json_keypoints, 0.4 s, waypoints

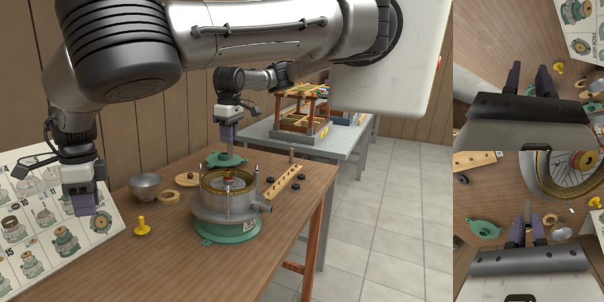R 398 40 236, 0 0 -100, -3 100 0, 16. L 465 484 189, 0 0 -100, 73 -69 0, 30. Base. Camera -71 789 505, 50 -79 -34, -84 -54 1
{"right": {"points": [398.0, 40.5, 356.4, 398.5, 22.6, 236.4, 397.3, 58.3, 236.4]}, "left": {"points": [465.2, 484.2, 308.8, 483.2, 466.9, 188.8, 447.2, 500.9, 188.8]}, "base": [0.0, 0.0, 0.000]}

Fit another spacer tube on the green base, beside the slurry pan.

{"right": {"points": [437.0, 142.5, 376.4, 437.8, 132.9, 256.3, 437.1, 152.9, 256.4]}, "left": {"points": [465.0, 484.3, 308.9, 483.0, 466.9, 189.0, 446.9, 501.0, 188.8]}, "base": [-0.1, 0.0, 0.000]}
